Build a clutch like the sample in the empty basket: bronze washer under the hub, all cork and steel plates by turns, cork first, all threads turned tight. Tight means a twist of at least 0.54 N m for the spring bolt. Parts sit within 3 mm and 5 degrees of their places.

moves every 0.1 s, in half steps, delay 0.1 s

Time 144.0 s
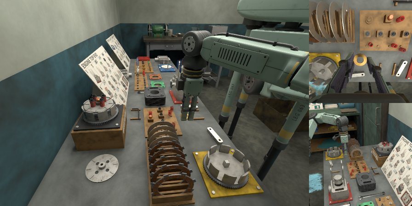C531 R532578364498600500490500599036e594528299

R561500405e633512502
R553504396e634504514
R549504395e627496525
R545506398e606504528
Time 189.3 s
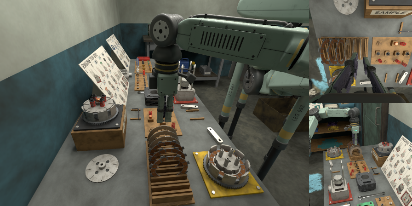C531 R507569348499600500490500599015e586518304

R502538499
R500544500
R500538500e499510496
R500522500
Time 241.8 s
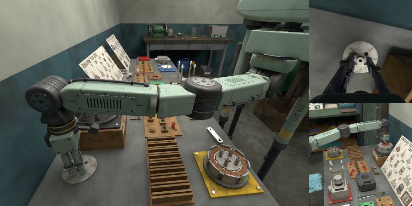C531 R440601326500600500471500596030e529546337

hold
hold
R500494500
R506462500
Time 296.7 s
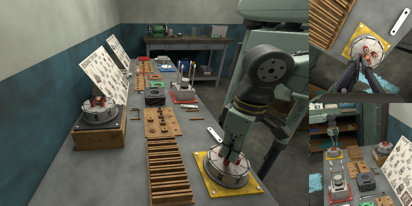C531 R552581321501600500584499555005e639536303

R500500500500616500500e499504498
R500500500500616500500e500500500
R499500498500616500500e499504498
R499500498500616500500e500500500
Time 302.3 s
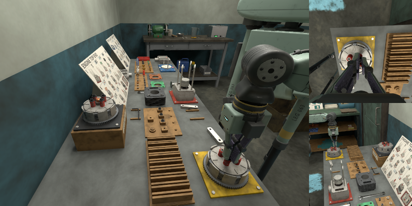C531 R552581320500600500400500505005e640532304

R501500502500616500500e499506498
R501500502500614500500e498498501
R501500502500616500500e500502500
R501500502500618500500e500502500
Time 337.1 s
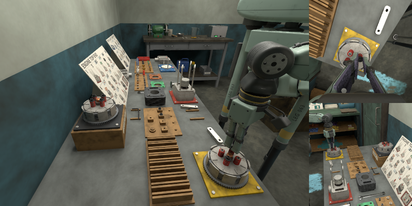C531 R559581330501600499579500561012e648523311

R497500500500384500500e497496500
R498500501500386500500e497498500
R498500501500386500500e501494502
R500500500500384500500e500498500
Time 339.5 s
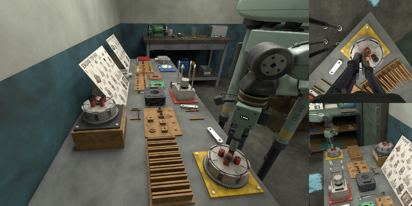C531 R559581329500600500439500421005e647520312

R500500500500540500500
R498498501500586500500
R498498501502610499500
R500498503502612499500
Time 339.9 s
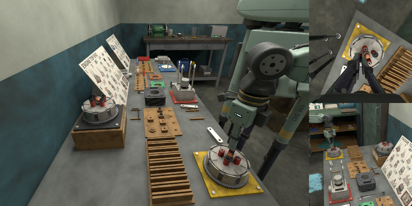C531 R559581329500600500412500453005e647526309

R500498503500616500500e487550479
R501498502500616500500e495516494
R501498502500614500500e498498501
R501498502500614500500e497502500
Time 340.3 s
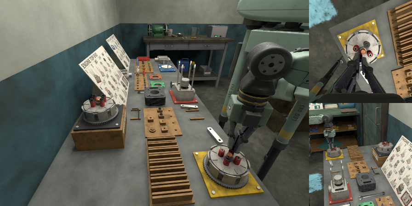C531 R559581329500600500407500538005e644535305

R501498502500614500500e498498501
R501498502500618500500e501496502
R501498502500614500500e500500500
R501498502500616500500e501496502
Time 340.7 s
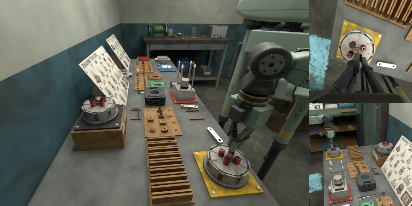C531 R559581330500600500468500595005e645536305

R503498500500616500500e497504500
R502500499500616500500e501498502
R502498499500616500500e501490504
R502500499500614500500e500502500
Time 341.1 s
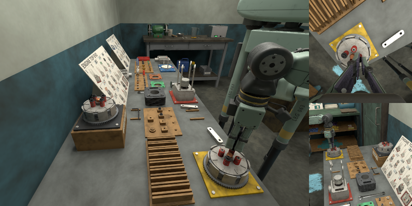C531 R559581330501600500553499585005e645536305

R502500499498616501500e500498503
R502500499498618501500e497506500
R500500500500616500500e500500500
R499500498500614500500e503492503
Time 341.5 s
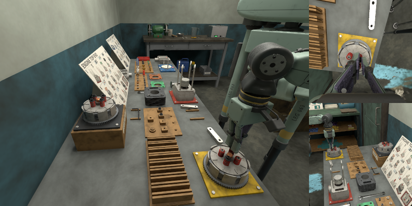C531 R560581329500600500599500514005e645536305

R499500498500616500500e500500500
R499500498500614500500e500500500
R499500498500616500500e499504498
R499500498500612500500e500500500
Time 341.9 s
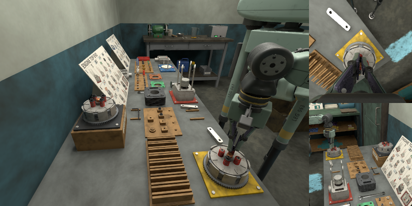C531 R560581329501600500575499434005e645535306

R500500500500578500500
hold
R500500500500506500500
hold
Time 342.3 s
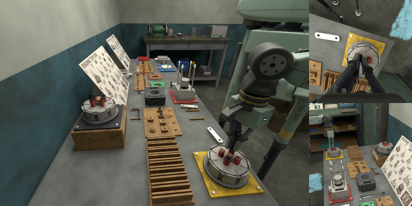C531 R559581329500600500538499408005e645537305

R500500500500500500510
R500500500500500500506
hold
hold
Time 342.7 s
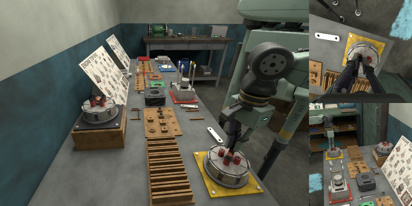C531 R559581329500600499538499407011e645537305

R500500500500496500500
R500498500500460500500e508474509
R501496502500416500500e514450520
R501498502500390500500e518436527
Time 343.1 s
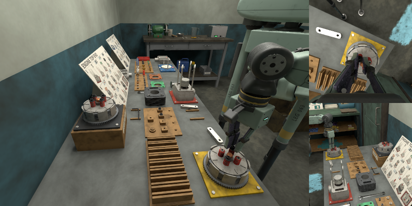C531 R559581329501600500557499418012e645535306

R501500502500386500500
R501500502501384502500e510468518
R500500500500386503500e507492508
R500500500500384500500e501492504
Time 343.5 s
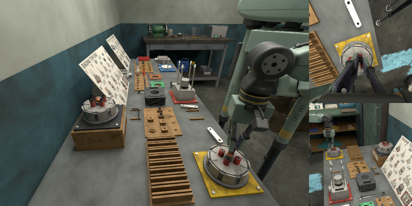C531 R560581329500600500599500489012e648523311

R500500503500384500500e498496501
R500500503500386500500e500498500
R498500501500384500500e500498500
R500500500500384500500e497504497
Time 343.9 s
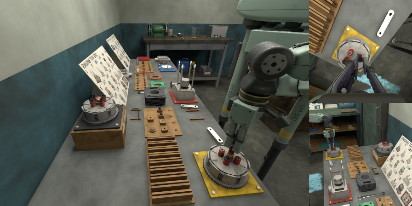C531 R560581330500600500572500569012e648522311

R498500501500384500500e497504497
R498500501500386500500e497498500
R497500500500386500500e497504497
R499498498500384500500e496506495
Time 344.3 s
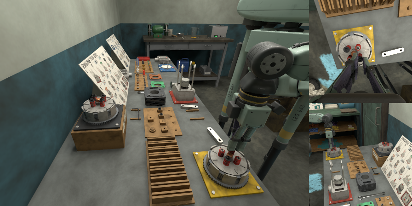C531 R559581330501600500494500600012e647522311

R499500498500384500500e499500498
R499500498500384500500e499502498
R500500500500384500500e501498502
R499500498500384500500e501492504
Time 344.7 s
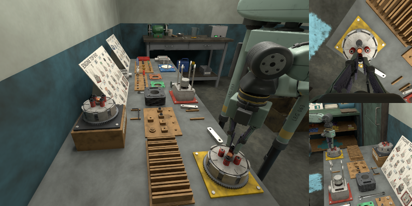C531 R559581330501600500420501560012e647523311

R499500498500384500500e499502498
R500500500500386500500e499508496
R502500499498384501500e503496503
R502502499498386501500e503498503
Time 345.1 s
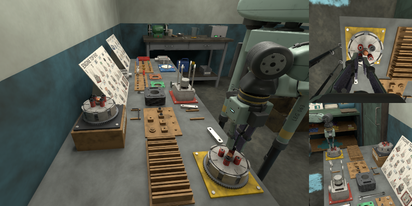C531 R559581329501600500403501477012e647523310

R502502499500386500500e502488509
R499502498500424500500
R499500498500470500500
R500500500
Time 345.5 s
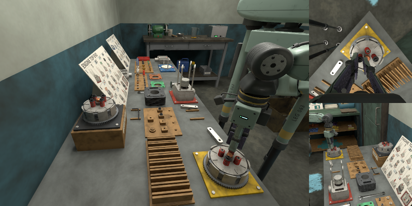C531 R559581329501600500438500421012e647520312

hold
R500500500500500500488
hold
hold
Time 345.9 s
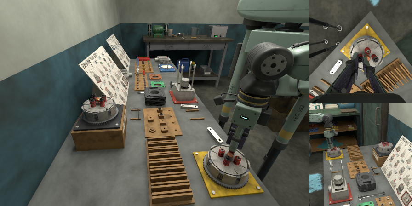C531 R559581329501600500439500421009e648520312

hold
hold
hold
R500500500500504500500
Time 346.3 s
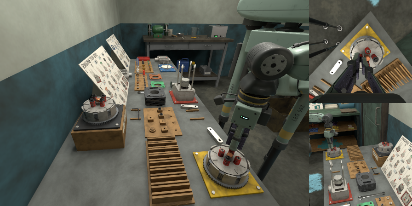C531 R559581329501600500439500421005e647520312

R500500500500540500500
R498500501500584500500
R498498501500608500500
R500498503500614500500e488558474
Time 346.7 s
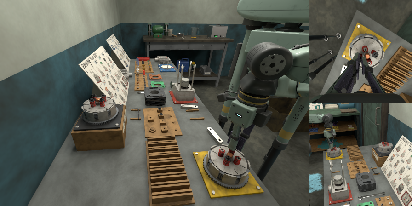C531 R559581329501600500412500452005e647525310

R500500503500616500500
R501500502500616500500e492524491
R501500502502614499500e496504498
R501500502500614500500e498498501
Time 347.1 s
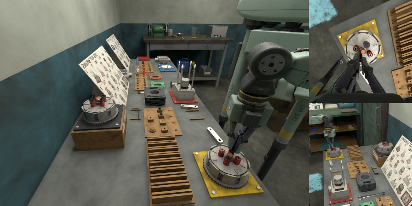C531 R559581329500600500407500537005e644536305

R501500502500616500500e498498501
R501500502500616500500e500502500
R501500502500616500500e503494503
R501500502500618500500e501496502
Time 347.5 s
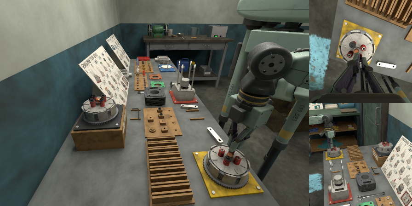C531 R559581330500600500469500595005e645536305

R502500499500614500500e497504500
R502500499500614500500e501500502
R502500499500616500500e498500501
R502500499500618500500e501496502
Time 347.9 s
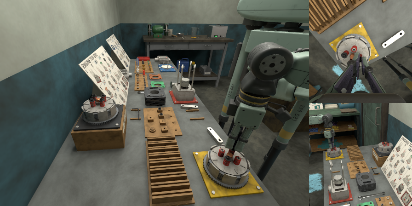C531 R559581330500600500552500585005e645536305

R502500499500616500500e501498502
R500500500500614500500e499504498
R500500500500614500500e500500500
R500500500500614500500e501496502
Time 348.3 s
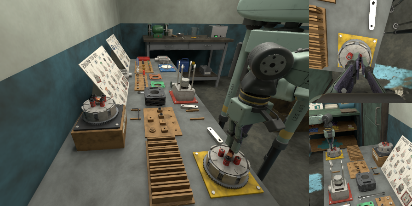C531 R560581329500600500599500514005e645536305

R500500497500616500500e501500502
R499500498500616500500e503500500
R499500498500616500500e497508497
R499500498500612500500e500498500
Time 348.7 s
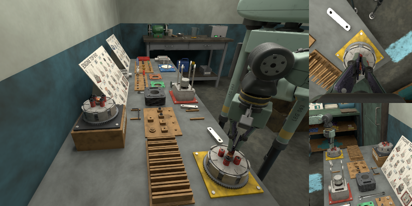C531 R560581329500600500575500433005e645536306

R500500500500576500500e498490504
R500500500500532500500
hold
hold
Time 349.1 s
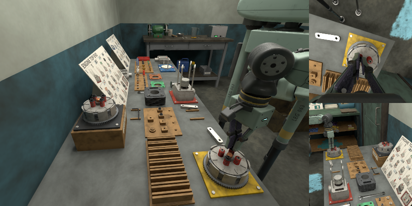C531 R559581329500600500538500407005e645536306

R500500500500500500510
R500500500500500500506
hold
hold
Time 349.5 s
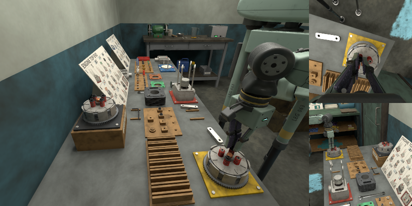C531 R559581329500600500538500407012e645536306

R500500500499496498500
R500498500500460500500e505476509
R501498502500414500500
R503498500500392500500e515442527
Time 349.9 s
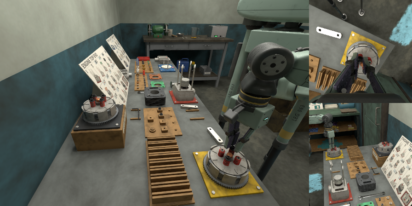C531 R559581329500600500556500417012e646533306

R501500502500384500500
R501498502500386500500e507470515
R501500502500384500500e501498502
R498500501500384500500e501494502
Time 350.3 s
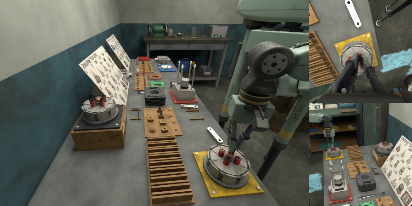C531 R560581329501600500599499490012e648523311

R498500501500386500500e498496501
R500500503498386501500e500502500
R500500503498386501500e501498502
R500500500500384500500e499500498
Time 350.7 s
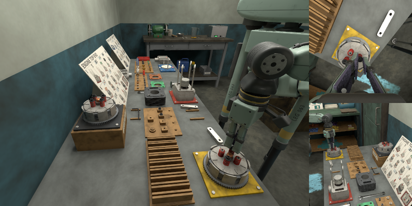C531 R560581330500600499573500569012e648523311

R500500500500382500500e496506495
R497500500500386500500e497502497
R497500500500384500500e497498500
R497500500500384500500e499504496
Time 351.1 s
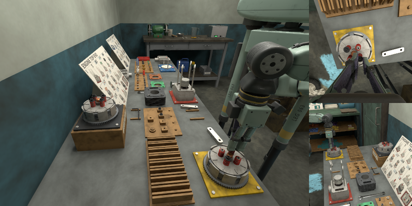C531 R559581330501600500493500600012e647523311

R498500501500386500500e500496500
R499500498500384500500e501496502
R499500498500382500500e502502499
R499500498500386500500e502502499
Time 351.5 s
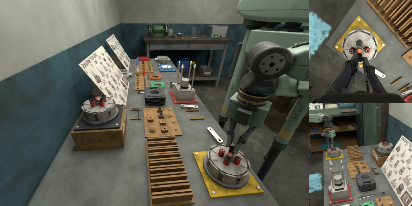C531 R559581330501600500419501559012e647522311

R499500498498384501500e500500500
R502500499498384501500e500508497
R502500499500384500500e503496503
R500502497500386500500e503494503
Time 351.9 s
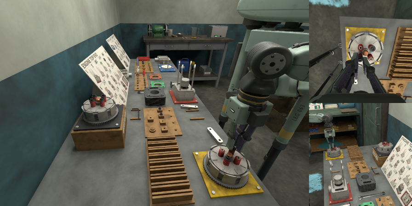C531 R559581329500600500403500476012e647523310

R502502499500388500500
R500502500500424500500
R500500500500470500500
hold
